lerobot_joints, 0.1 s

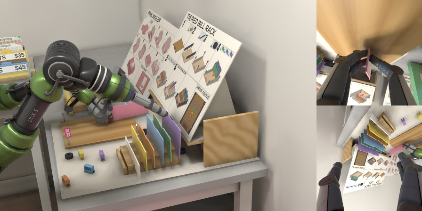R joints 30 16 127 21 -88 -137, 570 -345 241, 50 50 -70, -71 71 0, 126, tips 0 -75 146, 12 74 147, -12 74 147. L joints -31 7 107 -45 -104 -56, 559 58 41, 57 -9 -82, -5 99 -15, 0, tips 0 6 144, 12 -8 146, -12 -6 146. Torso joints 556. Base. Camera 352 -1324 691, 25 88 -41, 95 -29 -5
{"right_j1.pos": 29.5, "right_j2.pos": 15.9, "right_j3.pos": 127.3, "right_j4.pos": 20.7, "right_j5.pos": -88.4, "right_j6.pos": -137.1, "right_grip.pos": 100, "right_thumb_x.pos": 0.0, "right_thumb_y.pos": -74.9, "right_thumb_z.pos": 145.6, "right_index_x.pos": 11.5, "right_index_y.pos": 73.7, "right_index_z.pos": 146.7, "right_middle_x.pos": -11.5, "right_middle_y.pos": 73.7, "right_middle_z.pos": 146.7, "left_j1.pos": -30.9, "left_j2.pos": 7.1, "left_j3.pos": 106.8, "left_j4.pos": -45.3, "left_j5.pos": -104.0, "left_j6.pos": -56.5, "left_grip.pos": 0, "left_thumb_x.pos": 0.0, "left_thumb_y.pos": 6.4, "left_thumb_z.pos": 143.7, "left_index_x.pos": 11.5, "left_index_y.pos": -8.0, "left_index_z.pos": 145.7, "left_middle_x.pos": -11.5, "left_middle_y.pos": -6.3, "left_middle_z.pos": 145.9, "t1.pos": 556.0, "forward.pos": 0.0, "left.pos": 0.0, "turn_left.pos": 0.0}

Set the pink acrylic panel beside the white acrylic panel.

{"right_j1.pos": 29.5, "right_j2.pos": 15.6, "right_j3.pos": 127.4, "right_j4.pos": 21.0, "right_j5.pos": -88.4, "right_j6.pos": -137.4, "right_grip.pos": 100, "right_thumb_x.pos": 0.0, "right_thumb_y.pos": -71.9, "right_thumb_z.pos": 145.6, "right_index_x.pos": 11.5, "right_index_y.pos": 70.7, "right_index_z.pos": 146.7, "right_middle_x.pos": -11.5, "right_middle_y.pos": 70.7, "right_middle_z.pos": 146.7, "left_j1.pos": -31.1, "left_j2.pos": 7.5, "left_j3.pos": 106.0, "left_j4.pos": -46.8, "left_j5.pos": -103.8, "left_j6.pos": -56.8, "left_grip.pos": 0, "left_thumb_x.pos": 0.0, "left_thumb_y.pos": -19.9, "left_thumb_z.pos": 127.3, "left_index_x.pos": 11.5, "left_index_y.pos": 13.1, "left_index_z.pos": 134.3, "left_middle_x.pos": -11.5, "left_middle_y.pos": 16.6, "left_middle_z.pos": 133.0, "t1.pos": 556.0, "forward.pos": 0.1, "left.pos": -0.1, "turn_left.pos": 0.0}
